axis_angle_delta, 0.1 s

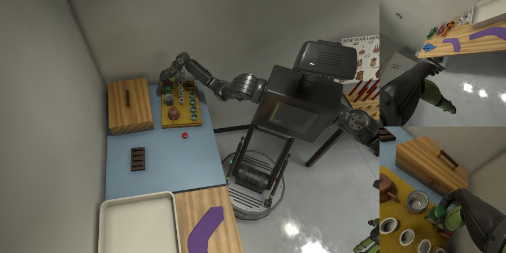R -82 -696 101, 1 0 -100, 56 -83 0, 31, tips 16 21 124, 23 68 125, 6 66 125, -11 43 56, -22 42 51. L 434 337 344, 0 1 -100, -96 29 1, 96, tips 15 12 123, 21 -106 124, 4 -106 125, -13 -107 122, -28 -104 102. Base. Camera 800 -146 1236, -50 -22 -84, -41 91 0

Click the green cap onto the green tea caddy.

right position: -0.1 -0.1 -0.4; rotation: -0.73 0.23 0.64 0.1; gripper: 1.5; thumb: 0.3 3.2 -1.0; index: -0.2 -1.8 -0.5; middle: 0.0 -1.5 -0.6; ring: 0.0 0.0 0.0; little: 0.1 -0.1 0.1
left position: 0.0 0.0 0.0
base: 0.0 0.0 0.0
